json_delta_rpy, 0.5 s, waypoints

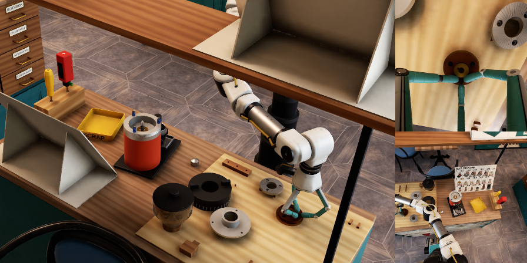R 472 285 843, 0 0 -100, -96 29 0, 14, tips 0 -13 167, 11 7 167, -11 7 167. Base. Camera 1653 625 1991, -70 -42 -58, -55 83 6

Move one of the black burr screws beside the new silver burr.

{"arm": {"position": {"x": -0.1, "y": 0.1, "z": 0.3}, "rotation": {"roll": 0.0, "pitch": 0.1, "yaw": 0.0}, "grip": 0.01, "thumb": {"thumb_x": 0.0, "thumb_y": 7.4, "thumb_z": 0.6}, "index": {"index_x": -5.9, "index_y": -3.0, "index_z": 0.0}, "middle": {"middle_x": 5.9, "middle_y": -4.2, "middle_z": 0.0}}, "base": {"forward": 0.0, "left": -0.1, "turn_left": 0.0}}
